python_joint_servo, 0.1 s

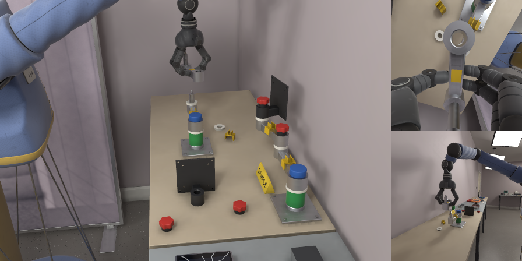R joints 121 5 -111 98 -70 28 -11, 704 140 218, 1 -2 -100, -97 -22 0, 20, tips 0 -23 158, 15 20 160, -15 20 160. Torso joints 651. Base. Camera 447 -1354 712, 16 88 -44, 98 -19 -3
arm.servo_j([2.120, 0.091, -1.936, 1.704, -1.214, 0.492, -0.199])
arm.gripper.move(0.020)
arm.move_thumb(0.000, -0.023, 0.158)
arm.move_index(0.015, 0.020, 0.160)
arm.move_middle(-0.015, 0.020, 0.160)
torso.move(0.651)
base.move(0.000, 0.000, 0.000)

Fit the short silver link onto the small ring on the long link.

arm.servo_j([2.114, 0.071, -1.915, 1.722, -1.210, 0.491, -0.189])
arm.gripper.move(0.005)
arm.move_thumb(0.000, -0.013, 0.153)
arm.move_index(0.015, 0.010, 0.155)
arm.move_middle(-0.015, 0.010, 0.155)
